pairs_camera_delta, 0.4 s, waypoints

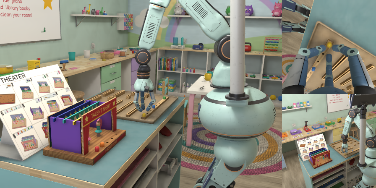R 14 68 1412, 2 97 25, -93 -7 35, 22, tips 0 -19 147, 17 9 147, -16 10 147. Base. Camera 476, 2 -97 -25

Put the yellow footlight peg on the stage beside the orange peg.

position x=+1 y=+25 z=+3 rotation rx=-0.3 ry=-0.1 rz=+0.0 grip=-1 thumb thumb_x=+0 thumb_y=-1 thumb_z=-1 index index_x=+0 index_y=+0 index_z=+0 middle middle_x=+0 middle_y=+0 middle_z=+0
